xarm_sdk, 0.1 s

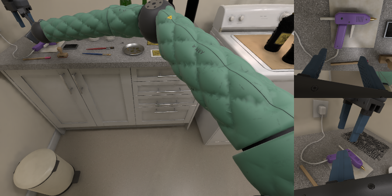R 903 555 296, 68 69 -24, 71 -55 44, 0. L 989 633 296, -7 2 -100, -22 -98 0, 62. Camera 145 5 589, 67 -4 -74, -5 -100 1
right.set_servo_cartesian([903.2, 555.2, 296.1, 118.9, -59.9, 109.8])
right.set_gripper_position(0)
left.set_servo_cartesian([989.1, 632.8, 295.5, -179.9, 4.0, -12.7])
left.set_gripper_position(477)

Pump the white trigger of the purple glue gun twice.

right.set_servo_cartesian([902.6, 554.8, 279.5, 118.9, -59.9, 109.8])
left.set_servo_cartesian([989.3, 632.6, 278.4, -179.9, 4.0, -12.7])
